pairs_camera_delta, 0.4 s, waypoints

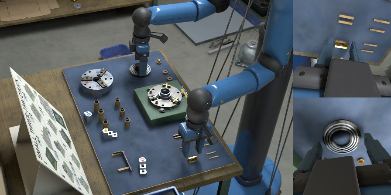R -24 -132 1970, -4 75 66, -18 -66 73, 94. L 150 176 1618, -4 75 66, 93 -21 29, 38. Base. Camera 1250, 4 -75 -66

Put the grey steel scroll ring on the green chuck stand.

R: position x=+0 y=+1 z=+0 rotation rx=+0.0 ry=-0.1 rz=-0.1 | L: position x=-1 y=+12 z=+10 rotation rx=-0.2 ry=+0.0 rz=+0.0 | base forward=+0 left=+0 turn_left=+0.0
